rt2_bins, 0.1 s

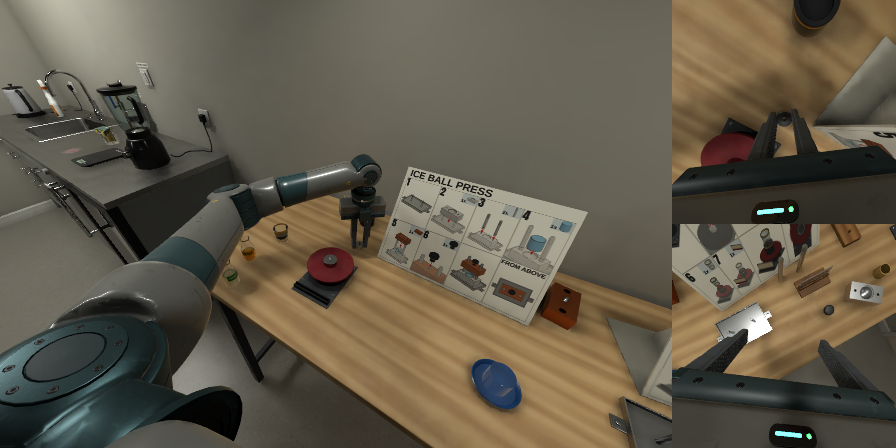R 427 -505 212, 28 -20 -94, -59 -81 0, 128. L 670 308 37, 1 0 -100, 64 -77 0, 26. Base. Head 33 38. Camera 128 46 580, 66 43 -61, 54 -84 0

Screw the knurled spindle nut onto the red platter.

0 128 128 128 128 128 128 0 123 129 146 128 128 124 255 128 128 128 128 128
